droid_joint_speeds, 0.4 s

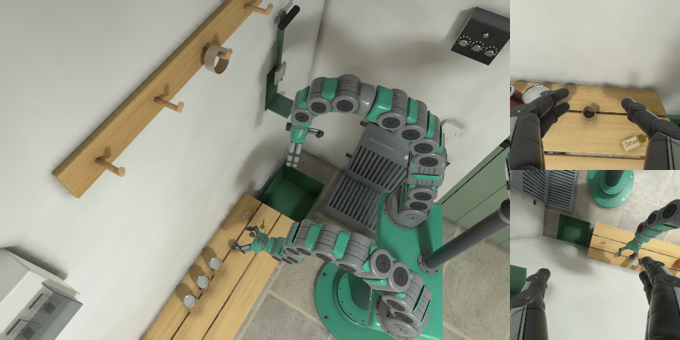R joints 1 6 -1 15 1 34 -91, 559 -214 701, 0 0 -100, 0 100 0, 126, tips 0 -75 146, 12 74 147, -12 74 147. L joints -20 21 5 31 -3 -19 84, 711 5 198, 77 -24 -59, -30 -95 0, 75, tips 0 47 145, 12 -45 147, -12 -45 146. Camera 553 539 1864, 10 -47 -88, -97 -23 2

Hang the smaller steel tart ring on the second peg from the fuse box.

[0.00, 0.00, 0.00, 0.00, 0.00, 0.00, 0.00, 0.00, 0.000, 0.000, 0.000, 0.000, 0.000, 0.000, 0.000, 0.000, 0.000, -0.02, 0.19, 0.02, -0.10, -0.08, -0.06, 0.07, 0.42, 0.000, 0.000, 0.000, 0.000, 0.000, 0.000, 0.000, 0.000, 0.000]
